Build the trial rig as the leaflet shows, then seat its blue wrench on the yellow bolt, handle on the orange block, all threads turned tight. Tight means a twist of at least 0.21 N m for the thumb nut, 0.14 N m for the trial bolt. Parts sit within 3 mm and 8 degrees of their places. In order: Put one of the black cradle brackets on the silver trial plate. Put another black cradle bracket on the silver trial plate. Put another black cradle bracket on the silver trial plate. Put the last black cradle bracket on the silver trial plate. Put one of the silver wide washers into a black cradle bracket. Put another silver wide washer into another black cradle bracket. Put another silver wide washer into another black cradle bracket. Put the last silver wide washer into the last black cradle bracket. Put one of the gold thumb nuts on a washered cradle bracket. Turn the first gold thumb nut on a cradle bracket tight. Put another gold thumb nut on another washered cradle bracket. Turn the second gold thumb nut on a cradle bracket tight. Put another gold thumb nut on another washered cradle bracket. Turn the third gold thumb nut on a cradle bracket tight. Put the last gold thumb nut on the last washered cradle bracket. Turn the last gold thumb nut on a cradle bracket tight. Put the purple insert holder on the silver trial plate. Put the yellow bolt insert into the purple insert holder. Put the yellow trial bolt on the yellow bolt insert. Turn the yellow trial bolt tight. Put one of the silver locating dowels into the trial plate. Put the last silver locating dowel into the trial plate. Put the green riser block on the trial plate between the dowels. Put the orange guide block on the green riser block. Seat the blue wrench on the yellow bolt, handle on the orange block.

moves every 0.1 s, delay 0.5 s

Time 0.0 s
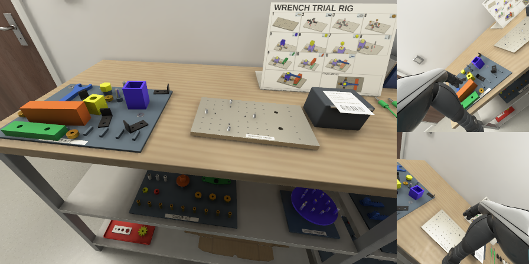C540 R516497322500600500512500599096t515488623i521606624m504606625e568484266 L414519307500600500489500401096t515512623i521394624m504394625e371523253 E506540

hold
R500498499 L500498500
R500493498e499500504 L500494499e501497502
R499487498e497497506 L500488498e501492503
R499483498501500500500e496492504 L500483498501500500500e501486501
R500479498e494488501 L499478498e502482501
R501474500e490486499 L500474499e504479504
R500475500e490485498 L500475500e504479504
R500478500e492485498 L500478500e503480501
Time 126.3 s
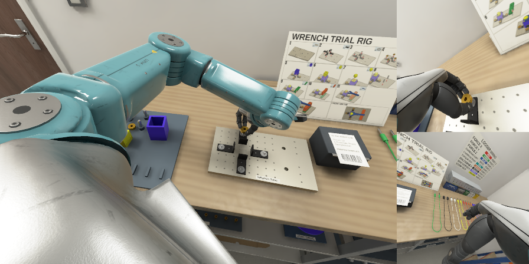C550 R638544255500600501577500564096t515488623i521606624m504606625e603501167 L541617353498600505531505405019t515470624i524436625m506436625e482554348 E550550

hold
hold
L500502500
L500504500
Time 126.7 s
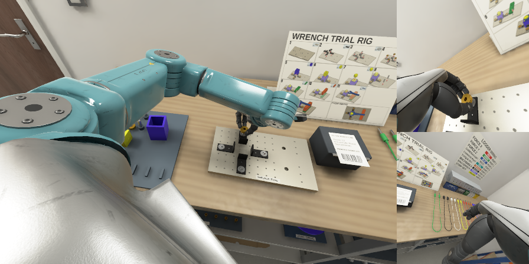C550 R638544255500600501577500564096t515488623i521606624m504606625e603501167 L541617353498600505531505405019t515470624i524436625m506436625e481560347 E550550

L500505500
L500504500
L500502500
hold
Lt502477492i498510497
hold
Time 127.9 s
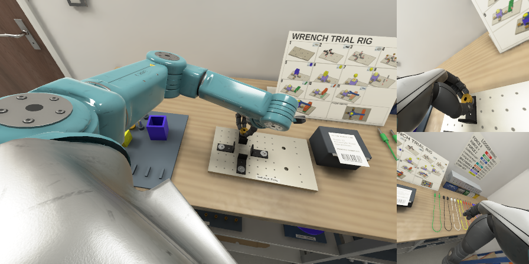C550 R638544255500600501577500564096t515488623i521606624m504606625e603501167 L541618353498600505531505405019t515470624i523436625m506436625e481560346 E550550

L499501500500557500500e449482503
L499501500500554500500
L499501500499550500500
L499501500499543499500
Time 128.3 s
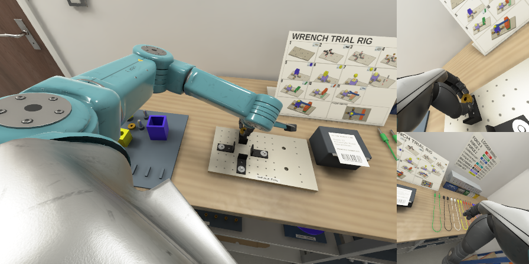C550 R638544255500600501577500564096t515488623i521606624m504606625e603501167 L541618353501600505480505402019t515470624i523436625m506436625e468557350 E550550

L499501500499536499500
L500501500500531499500e497488501
L500501500500526500500
L500501500500522500500
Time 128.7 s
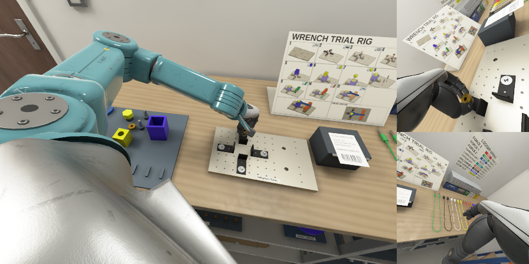C550 R638544255500600501577500564096t515488623i521606624m504606625e603501167 L541619353503600503417504445019t515470624i523436625m506436625e450550350 E550550

L500501500500521500500
L500501500500521500500
L500501500499521500500
L500501500499524500500
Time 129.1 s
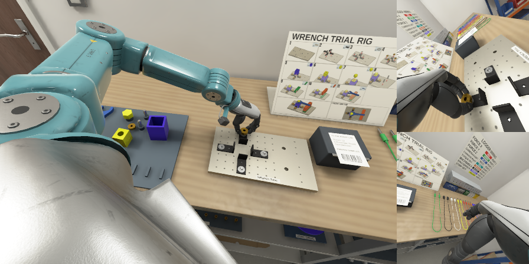C550 R638544255500600501577500564096t515488623i521606624m504606625e603501167 L541619353504600501401505488019t515470624i523436625m506436625e447545350 E550550

L500501500500529500500
L500501500500536500500
L500501500500542500500
L500501500500548500500e545509500
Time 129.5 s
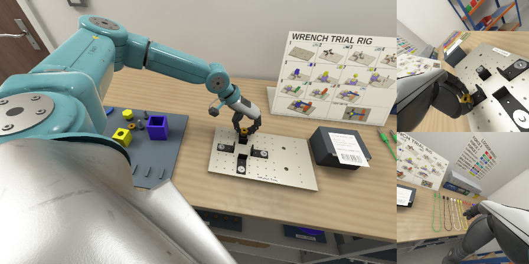C550 R638544255500600501577500564096t515488623i521606624m504606625e603501167 L541619353505600499402505518019t516470624i523436625m506436625e450545351 E550550

L500501500500553500500
L500501499500556500500
L500501499500555500500
L500501499500545501500t501477491e556501483
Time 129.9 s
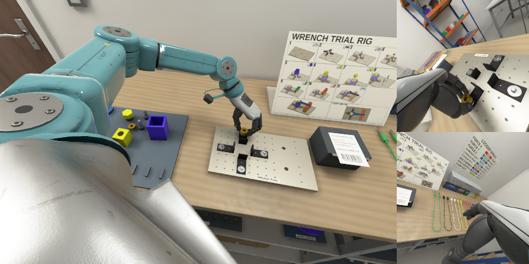C550 R638544255500600501577500564096t515488623i521606624m504606625e603501167 L541619353504600497423505563019t516470624i523436625m506436625e458550351 E550550

L500501499500533501500
L500501499501518501500
hold
hold
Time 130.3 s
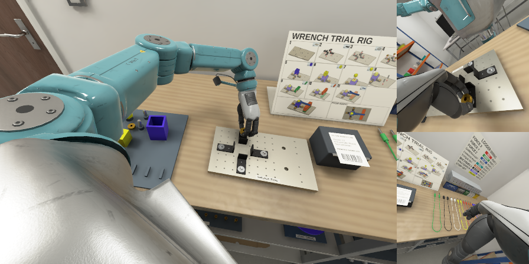C550 R638543255500600501577500564096t515488623i521606624m504606625e603501167 L541618353502600495490505599019t515470624i523436625m506436625e483553347 E550550

hold
L499501499500502501500t500482494i499508498m500508497
L499501499500503501500t500494498i500503499m500503499
L500501499501503501500t500501500i500499500m500499500
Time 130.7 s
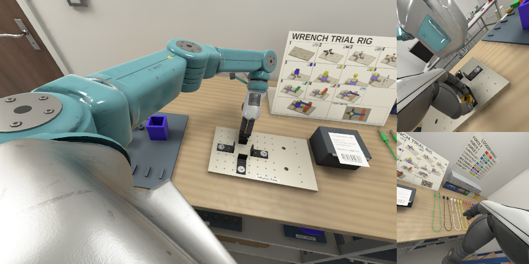C550 R638544255500600501577500564096t515488623i521606624m504606625e603501167 L541619353500600495520505598019t515471624i523436625m506437625e494553343 E550550

L500500499501501501500i500498500m500498500
L500498500501490500500t500501500i500497500m500497500
L500496500501476500500t500501500i500497500m500497500
L499494500500460500500t500502500i500496500m500496500e452494518
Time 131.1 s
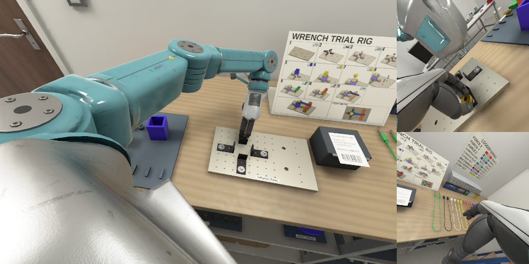C550 R638544255500600501577500564096t515488623i521606624m504606625e603501167 L541619353500600494523506597020t515472624i523436625m506437625e494553343 E550550

L499494500500448500500t500502500i500498500e438492518
L498496500500442500500e432492514
L499498500500442500500i500499500e435492507
L499499500500447499500m500499500
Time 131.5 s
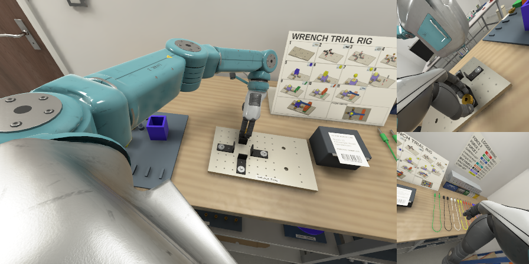C550 R638544255500600501577500564096t515488623i521606624m504606625e603501167 L541618353500600496508504600026t515474624i523433625m506434625e489553346 E550550

L500499500500453499500
L500500500500460499500e472487499
L500500500500467499500i500499500
L500499500500473499500
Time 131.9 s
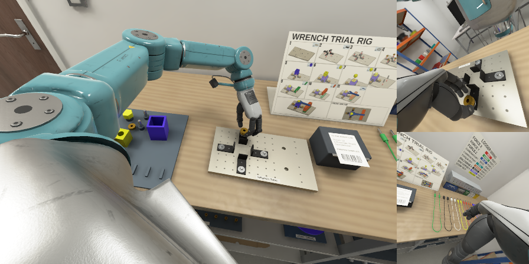C550 R638544255500600501577500564096t515488623i521606624m504606625e603501167 L541617353502600497434503575030t515476624i523431625m506431625e463550351 E550550

L500499500500476499500
L500500500500478500500
L500500499499479500500
L500500500500477500500
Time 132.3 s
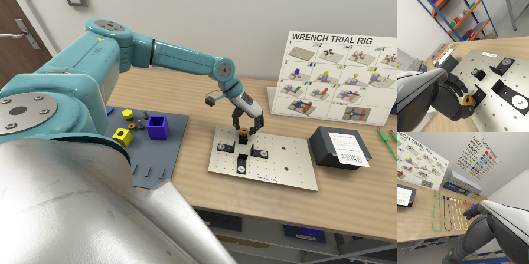C550 R638544255500600501577500564096t515488623i521606624m504606625e603501167 L541616353504600500403504525031t515476624i523430625m506430625e450544351 E550550

L500500500500474500500
L500500500500469500500
L501500501500463499500
L501500501501455499500e522511502
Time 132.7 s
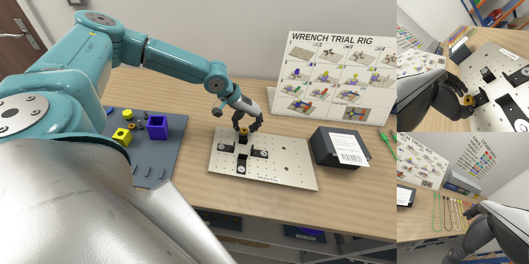C550 R638543255500600501577500564096t515488623i521606624m504606625e603501167 L541616353504600500400504492031t515476624i523430625m506430625e448542351 E550550

L501500500501449500500
L502499500501444500500
L501500499500442500500e555514497
L500503499500441501500
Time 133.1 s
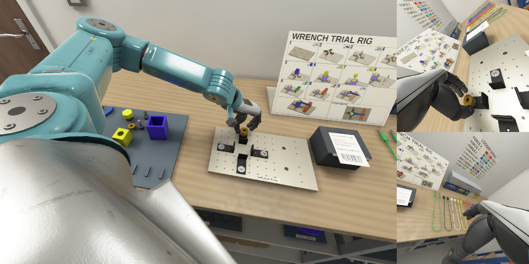C550 R638543255500600501577500564096t515488623i521606624m504606625e603501167 L541616353504600502414504450031t515476624i523430625m506430625e449546351 E550550

L500505499500443501500
L500507498500453501500e542514488
L500506499500466501500e532502491
L500503500500482501500e519498495
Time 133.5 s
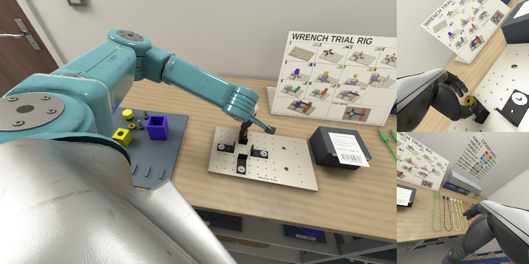C550 R638544255500600501577500564096t515488623i521606624m504606625e603501167 L541616353502600504475504403031t515476624i523430625m506430625e466552351 E550550

L500501500500494501500
hold
hold
L500500500500502500500t500498500i500502500m500501500
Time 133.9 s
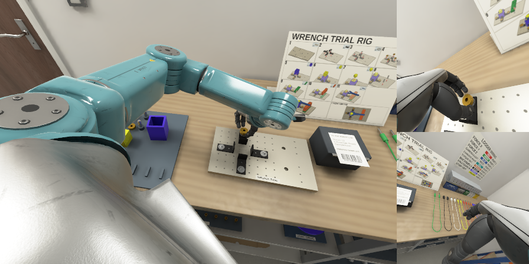C550 R638544255500600501577500564096t515488623i521606624m504606625e603501167 L541618353499600504542504409031t515476624i523430625m506430625e484557346 E550550

L500500500500503500500t500496500i500504500m500504500
L500500500500503500500
L500500500500504500500t500497500i500504500m500504500
L500500500500504500500t500502500i500504500m500504500
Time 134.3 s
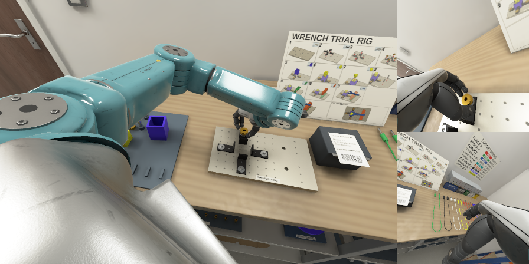C550 R638544255500600501577500564096t515488623i521606624m504606625e603501167 L541619353498600504547505412031t515476624i523430625m506430625e486557346 E550550

L500501500500505500500i500504500
L500501500500513500500t500497500i500501500m501500500
L500500500500524500500t501486497i499505498m500504498
L500500500500539500500t502477493i499509497m500508496e470486510
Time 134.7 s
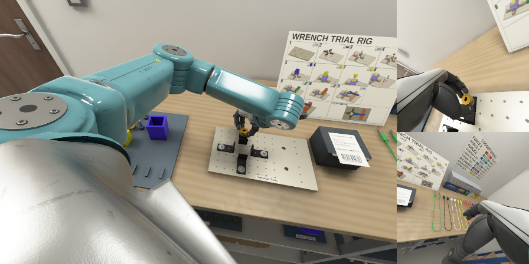C550 R638544255500600501577500564096t515488623i521606624m504606625e603501167 L541619353498600504543505410025t515473624i523434625m506434625e485557346 E550550

L500500501500551500500t502476492i499511497m499511496
L500499501499557500500t502476492i499511497m499511496
L500499501499558500500e446484505
L500499501500556499500t501477492i498511496
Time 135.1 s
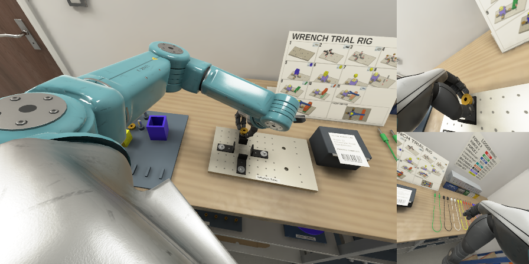C550 R638544255500600501577500564096t515488623i521606624m504606625e603501167 L541619353499600505524505403022t516473624i524436625m507436625e480555348 E550550

L500500500500553499500
L500500500499547499500e475487498
L500500500499540500500
L500500500500532500500
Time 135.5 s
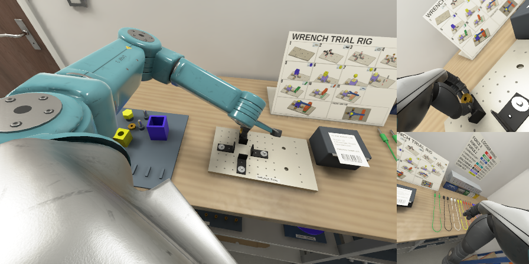C550 R638544255500600501577500564096t515488623i521606624m504606625e603501167 L541619353501600504448504415019t516471624i524437625m506437624e461549351 E550550

L500500500500527499500
L500500500500522499500
L500500500500519500500
L500500500500519501500
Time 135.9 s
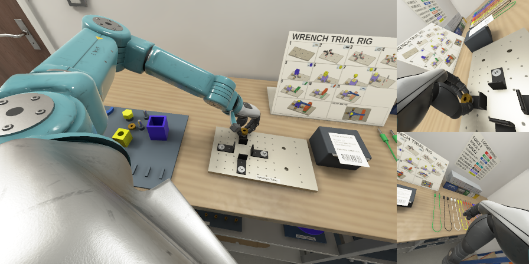C550 R638544255500600501577500564096t515488623i521606624m504606625e603501167 L541619353503600502405504468019t516471624i524437625m505437624e450543351 E550550

L500500500500520500500
L500500500500523500500
L500500500500527500500
L500500500499534500500
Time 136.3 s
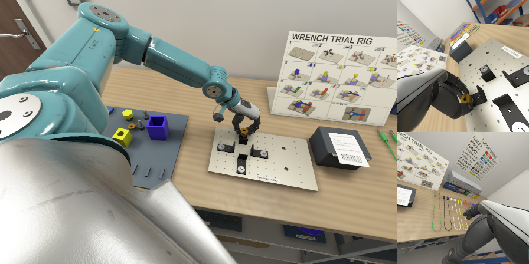C550 R638544255500600501577500564096t515488623i521606624m504606625e603501167 L541619353505600500400505501019t516471624i524437625m505437624e451539351 E550550

L501500500499542500500
L501500500500550499500
L501500499500555499500e555510496
L501500499500557500500
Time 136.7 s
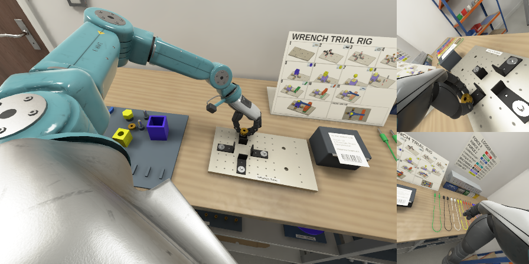C550 R638544255500600501577500564096t515488623i521606624m504606625e603501167 L541619353504600499406504534019t516471624i524437625m505437624e453543351 E550550

L501500499500557500500
L500500499500547501500
L500499498501534501500
L500499498501519501500
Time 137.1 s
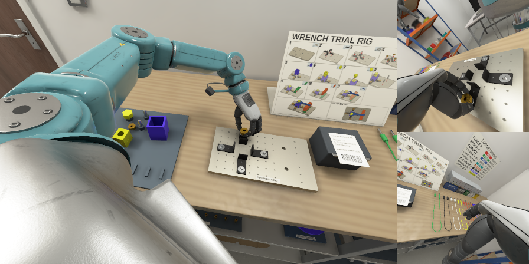C550 R638544255500600501577500564096t515488623i521606624m504606625e603501167 L541619353503600496450505586019t516471624i524437625m505437624e470550351 E550550

hold
hold
hold
L500499499501502500500t500488497i499505499m500504499
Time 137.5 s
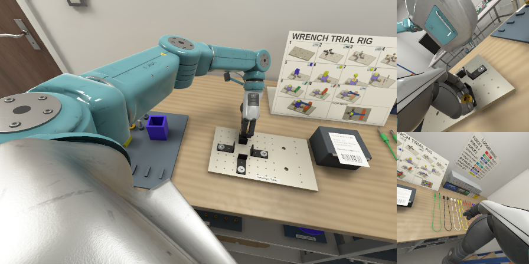C550 R638544255500600500577500564096t515488623i521606624m504606625e603501167 L541619353500600494515506599019t516471624i524437625m505438624e492552344 E550550

L500499499501503500500t500499500i500500501m500501500
L500500499501503501500t500501500i500499500m500499500
L500500500501501501500t500501500i500498500m500498500
L500498500501491500500t500501499i500498499m500497499e490494506
L500495501501478500500t499501500i500497500m500496500
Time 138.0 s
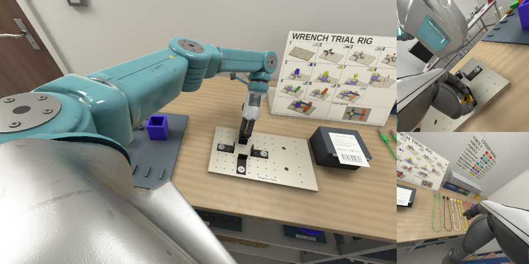C550 R638544255500600501577500564096t515488623i521606624m504606625e603501167 L541619353499600494521506598019t516472624i524437625m505438624e494553343 E550550

L499494501501463501500t499502499i500497500m500496500
L499495501501451500500e442492519
L499496501500446500500m500498500e436490515
L499498500500446500500i500498500m500498500e439490509
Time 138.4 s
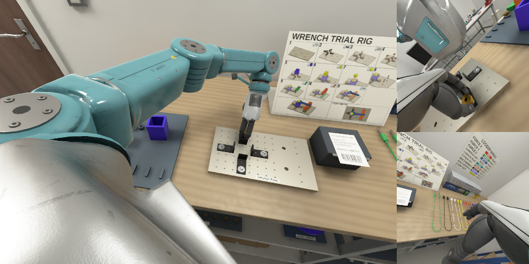C550 R638544255500600501577500564096t515488623i521606624m504606625e603501167 L541619353499600494522506597024t517475625i524436625m505437624e493552344 E550550

L499499500500449499500t500500501m501498501
L499500500500453499500
L500500500500459499500i500499501m501499501
L500500500500466499500e481484499
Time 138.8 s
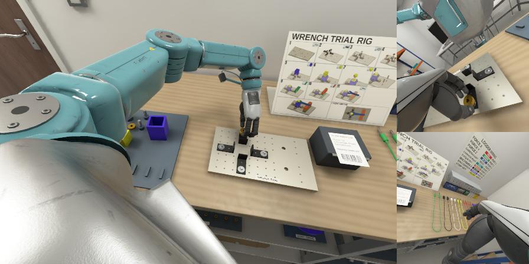C550 R638544255500600501577500564096t515488623i521606624m504606625e603501167 L541617353501600496465504594029t516477624i524433625m505432624e472548351 E550550

L500499500500472499500i500499500
L500499500500477500500
L500500499500480500500
L500500499500481500500e495498499
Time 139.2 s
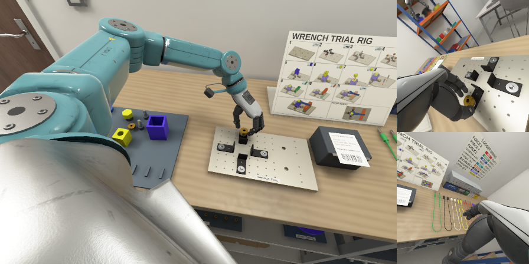C550 R638543255500600501577500564096t515488623i521606624m504606625e603501167 L541617353503600498412504547032t516477624i524431625m506430625e454544351 E550550

L500500500500482500500
L500500500500481500500
L500501500500477500500
L500500501500473500500
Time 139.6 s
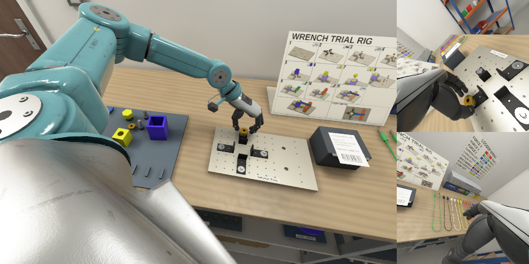C550 R638544255500600501577500564096t515488623i521606624m504606625e603501167 L541616353504600500401504510032t516477625i524430625m507430625e451538351 E550550

L500499501501467499500
L501499501501461499500
L502499500500455499500
L501500500500450500500e539512502
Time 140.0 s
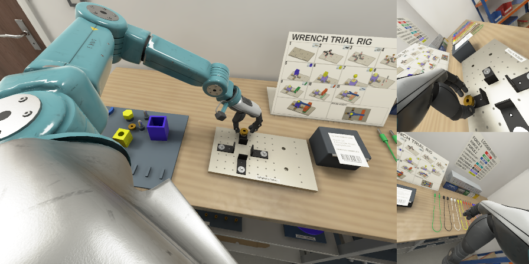C550 R638544255500600501577500564096t515488623i521606624m504606625e603501167 L541617353504600501402504483032t516477625i524430625m507430625e449541351 E550550

L501500499500447500500
L501501499500445501500e554509497
L500503499500445501500e556508493
L500504500501447501500
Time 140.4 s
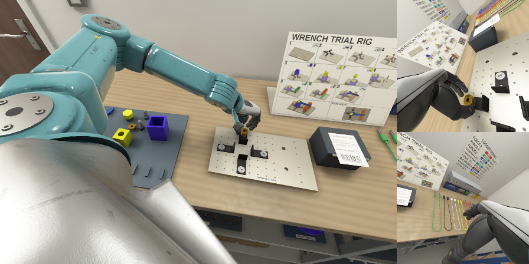C550 R638544255500600501577500564096t515488623i521606624m504606625e603501167 L541617353504600503423505437032t516477625i524430625m507430625e454547351 E550550

L500506499500456502500
L500506499500468502500
L500504499500483501500
hold
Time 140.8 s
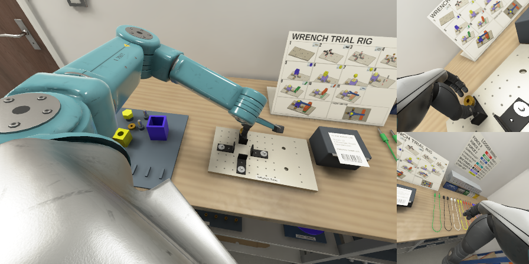C550 R638544255500600501577500564096t515488623i521606624m504606625e603501167 L541617353501600504490504401032t516477625i524430625m507430625e474550350 E550550

hold
hold
L500500500500502500500t500494500i500504500m500505500e500496501
L500500500500503500500
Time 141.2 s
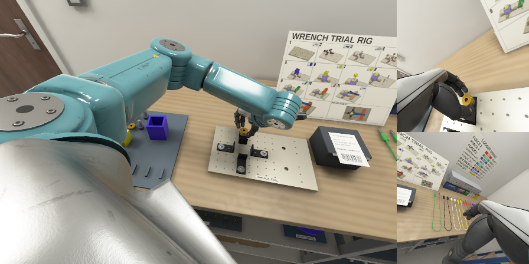C550 R638543255500600501577500564096t515488623i521606624m504606625e603501167 L541618353498600504545505411032t516477625i524430625m507430625e486555346 E550550

L500500500500503500500i500504500m500506500
L500500500500504500500i500504500m500505500
L500500500500504500500t499500499i500504500m500501499
L500500500500505500500t500498499i500499500m500502499
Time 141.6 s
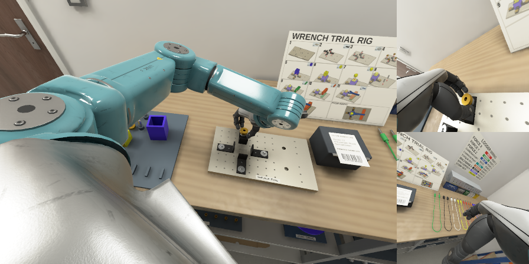C550 R638543255500600501577500564096t515488623i521606624m504606625e603501167 L541619353498600504547505412032t516477625i524430625m507430626e486555346 E550550

L500500500500513500500t500488497i499503499m499506498
L500500500500524500500t501479494i499507497m499510496
L500500501500539500500t502477493i499510497m499511496e468488510
L500500501500551500500i499510497m500511495
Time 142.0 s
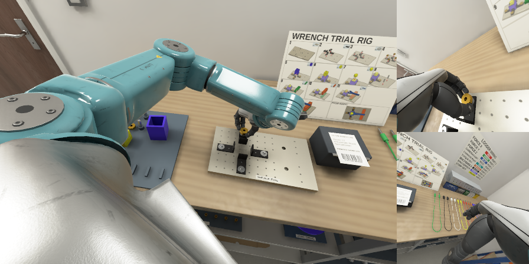C550 R638543255500600501577500564096t515488623i521606624m504606625e603501167 L541619353498600505542505409023t516473625i524434625m507436626e485554347 E550550

L500500501500557500500t502475491i498510497m500512495e448484509
L500500501499558500500
L500500501499557500500t501475491
L500500501500554499500e462487498
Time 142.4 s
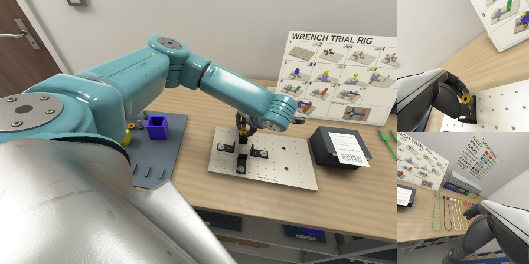C550 R638543255500600501577500564096t515488623i521606624m504606625e603501167 L541619353499600505517505402020t516471624i524436625m506437625e477552349 E550550

L500500500499547499500
L500501500499540499500
L501501500499532499500
L500500500500526500500t501477492
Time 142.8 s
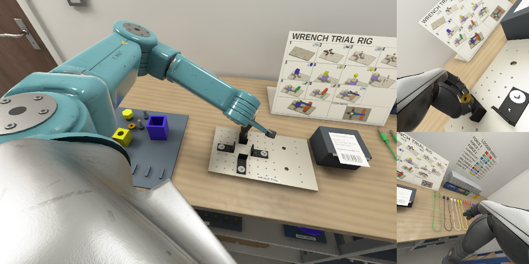C550 R638543255500600501577500564096t515488623i521606624m504606625e603501167 L541619353502600504439504421019t516470624i523436625m506437625e456546352 E550550

L501500500500522500500
L501500500500519500500e505499501
L500500500500518500500
L500500500500519500500
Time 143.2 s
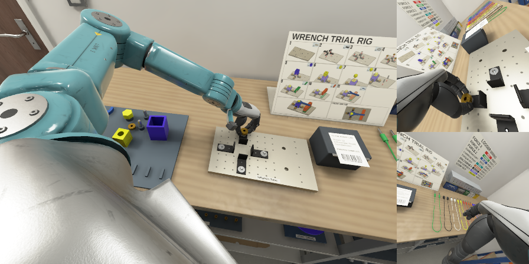C550 R638544255500600501577500564096t515488623i521606624m504606625e603501167 L541619353504600501403504474019t516470624i523436625m506437625e450540351 E550550

L501500500500522500500t500478492i499509497m500511495
L500500500500527500500t500480493i499508498m500510496
L500500500500534500500t499482494i499507498m500508496
L501500499499542500500t499480494i499508498m500510496
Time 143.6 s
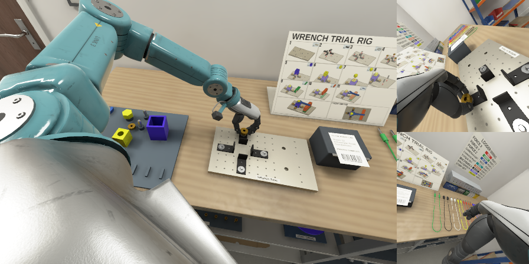C550 R638543255500600501577500564096t515488623i521606624m504606625e603501167 L541619353505600500400505505019t516470624i523436625m506437625e452538351 E550550

L501500499499550500500t500478492i499510497m500511495
L501500499500556499500e555511495
L501501499500558500500
L501501499500557500500i498509497
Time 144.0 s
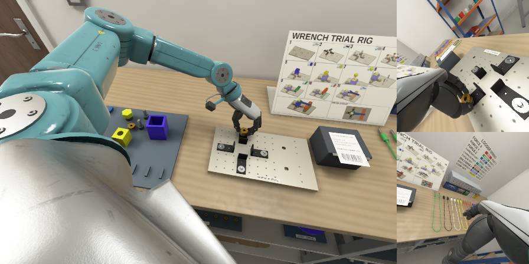C550 R638543255500600501577500564096t515488623i521606624m504606625e603501167 L541619353504600499408504539019t516470624i524436625m506437625e455544352 E550550

L500500498500547501500
L500500498501534501500
L500500499501519501500
Lt502476492
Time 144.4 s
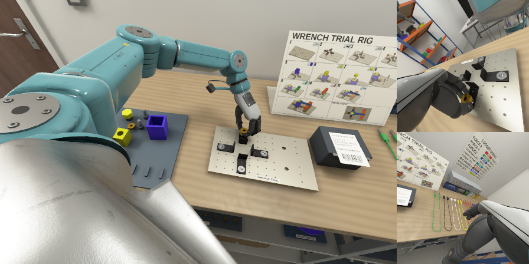C550 R638543255500600501577500564096t515488623i521606624m504606625e603501167 L541619353503600496459505591019t515470624i524436625m506436625e477551349 E550550

L500500499
hold
Lt501481494i499506498m500508497
L500500499501502500500t500494498i500502499m500503499e502496500
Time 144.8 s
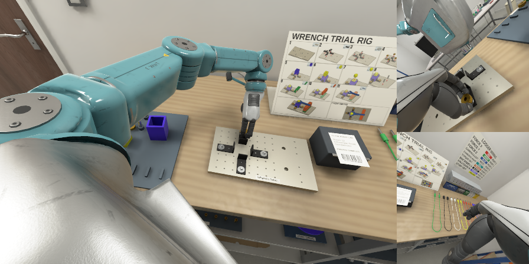C550 R638544255500600500577500564096t515488623i521606624m504606625e603501167 L541619353500600494518505598019t515471624i524437624m506437625e493553343 E550550

L500500499501503500500t500501500i500499500m500499500e503496500
L500500499501503501500t500501500i500499500
L500500500501501501500t499501500i500498500m500497500
L499498500501491501500t499501500i500497500m500497500
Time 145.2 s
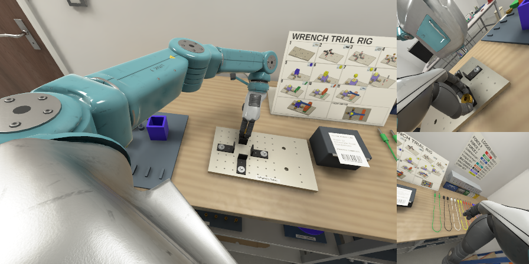C550 R638544255500600501577500564096t515488623i521606624m504606625e603501167 L541619353500600495520505598019t515471624i524437624m506437625e494553343 E550550

L499495501501478500500t499502499i500496500m500495500
L499494501501463500500t499502499i500498500m500494500
L499494501500451500500m500497500e444491519
L499497501500446500500t500501500i500499500m500498500e436489514
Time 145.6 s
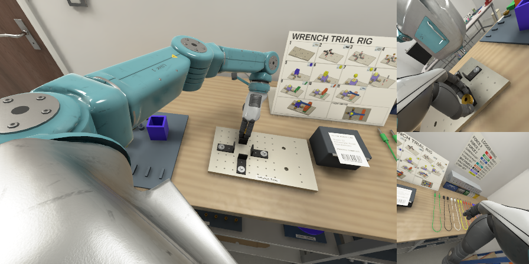C550 R638544255500600501577500564096t515488623i521606624m504606625e603501167 L541619353499600495524505597024t516475624i524435624m506436625e495552343 E550550

L499499500500446500500t500500501i500498501
L499499500500449500500
L499500500500452499500m500499501e458487501
L499500500500459499500
